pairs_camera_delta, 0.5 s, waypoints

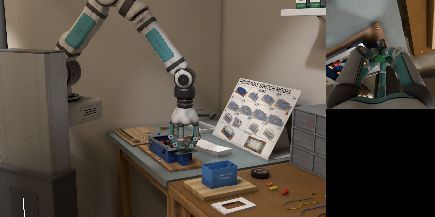R 79 139 1544, 0 98 21, -83 12 -55, 22, tips 0 -20 147, 17 -6 146, 14 11 146, -5 19 146, -22 3 146. Base. Camera 521, -1 -98 -20

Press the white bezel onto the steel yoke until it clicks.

position x=-1 y=-42 z=-8 rotation rx=+0.0 ry=-0.1 rz=+0.0 grip=+39 thumb thumb_x=+0 thumb_y=-19 thumb_z=+0 index index_x=+21 index_y=-6 index_z=+1 middle middle_x=+10 middle_y=+21 middle_z=+0 ring ring_x=-17 ring_y=+13 ring_z=+0 little little_x=-16 little_y=-15 little_z=+1 | base forward=+0 left=+0 turn_left=+0.0
